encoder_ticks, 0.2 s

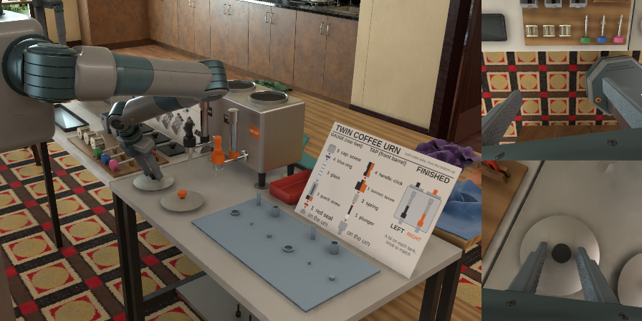R joints 80 6 -120 112 -138 75 -64, 506 51 38, 42 5 -91, 12 -99 0, 47. L joints 125 80 -99 119 -72 109 -138, 420 473 431, 0 0 -100, 0 -100 0, 128. Torso joints 759. Base. Camera -402 -1267 790, 65 64 -41, 71 -71 1
2958,2113,679,3323,479,2901,1315,47,3469,2958,926,3401,1232,3292,474,128,759,0,0,2048

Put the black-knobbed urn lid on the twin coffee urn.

2958,2112,680,3321,481,2901,1315,0,3469,2957,926,3401,1232,3292,474,128,759,0,0,2048
